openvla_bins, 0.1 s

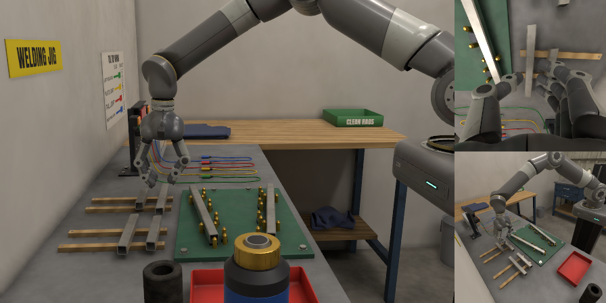R -173 65 1095, -5 97 24, -100 -3 -7, 26, tips 0 -26 176, 30 24 178, 0 24 178, -30 24 178. Base. Camera 417, 0 -97 -25

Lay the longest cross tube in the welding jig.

128 128 128 128 128 128 44 128 128 128 128 128 128 128 128 128 128 128 128 128 128 128
